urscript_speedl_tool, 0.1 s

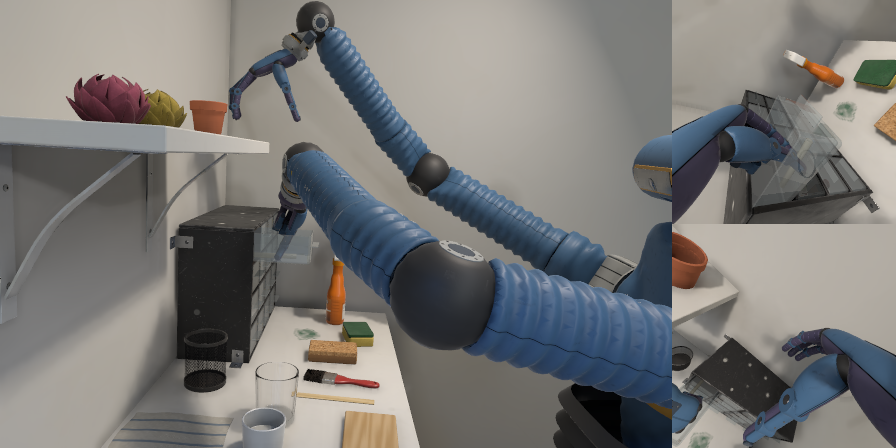R -162 -78 1128, 0 100 0, -100 0 2, 116, tips 15 -27 139, 23 111 142, 6 111 142, -11 111 137. L -111 218 1056, -34 94 10, -5 9 -100, 5, tips 17 -22 145, 15 -46 143, 7 -38 69, -9 -36 58. Camera 1315, 1 14 99, 100 -6 0

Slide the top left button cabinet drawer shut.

speedl(in_tool([0.000, 0.000, 0.000, 0.00, 0.00, 0.00]), a=5) # right
rq_move(0) # right
set_thumb([0.000, 0.000, 0.000]) # right
set_index([0.000, 0.000, 0.000]) # right
set_middle([0.000, 0.000, 0.000]) # right
set_ring([0.000, 0.000, 0.000]) # right
speedl(in_tool([-0.004, -0.002, -0.005, 0.00, 0.00, 0.00]), a=5) # left
rq_move(239) # left
set_thumb([0.000, 0.000, 0.000]) # left
set_index([0.000, -0.018, 0.004]) # left
set_middle([0.000, 0.000, 0.000]) # left
set_ring([0.000, 0.000, 0.000]) # left
